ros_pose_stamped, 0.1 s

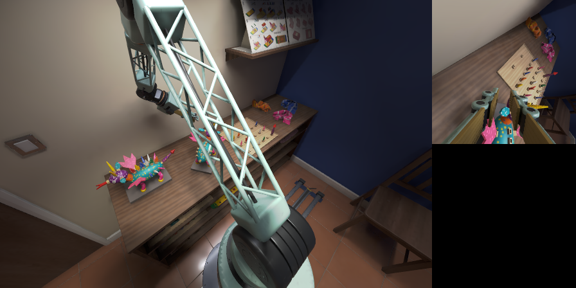R 787 -242 266, -14 -66 -74, -71 -46 54, 26. Camera 44 159 833, 56 -45 -70, -63 -78 0
pose: {position: {x: 0.7875, y: -0.2418, z: 0.2660}, orientation: {x: 0.849, y: -0.383, z: 0.078, w: 0.355}}
gripper: {position: 0.0260}

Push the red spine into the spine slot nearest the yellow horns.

pose: {position: {x: 0.7924, y: -0.2931, z: 0.2680}, orientation: {x: 0.849, y: -0.418, z: 0.090, w: 0.311}}
